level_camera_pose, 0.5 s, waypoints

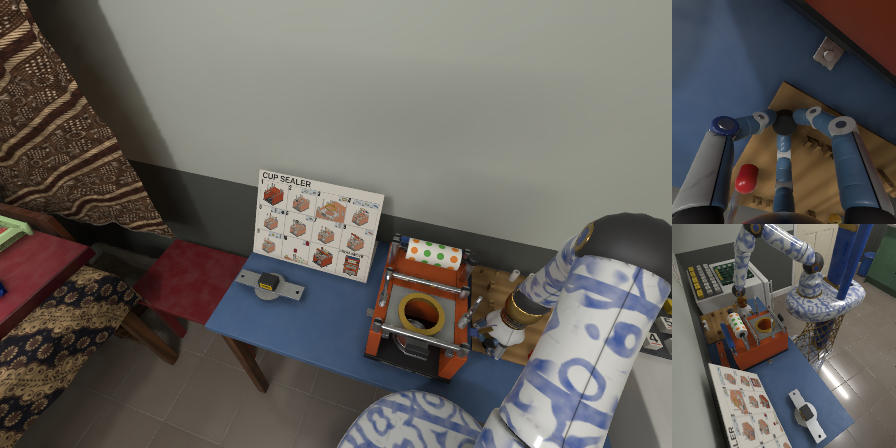R 426 820 325, 0 100 0, 30 0 95, 23, tips 0 -18 146, 17 10 146, -17 10 146. Base. Camera 1605, 0 72 69, 100 0 0
R607705331500600500530500595023t500500500i500500500m500500500 B500500500

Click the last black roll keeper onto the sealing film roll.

R607685331500600500529500596008t500520488i475484484m525486484 B500500501
